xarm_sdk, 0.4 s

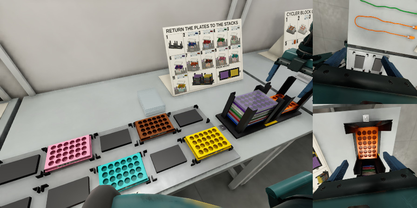R 384 -617 119, 0 0 -100, -98 -21 0, 104. L 290 436 164, -2 1 -100, 100 0 -2, 104. Base. Head -18 43. Camera 108 -26 440, 70 -23 -68, -31 -95 0
right.set_servo_cartesian([383.6, -617.2, 118.7, -179.8, -0.1, -77.6])
right.set_gripper_position(801)
left.set_servo_cartesian([289.9, 435.9, 163.6, -179.1, -0.7, 90.2])
left.set_gripper_position(802)
base.move(0.0, 0.0, 0.0)
head.move(-18.0, 42.9)

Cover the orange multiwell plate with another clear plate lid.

right.set_servo_cartesian([415.8, -543.7, 173.4, -179.9, -0.1, -62.3])
left.set_servo_cartesian([289.9, 436.0, 163.6, -179.1, -0.6, 90.2])
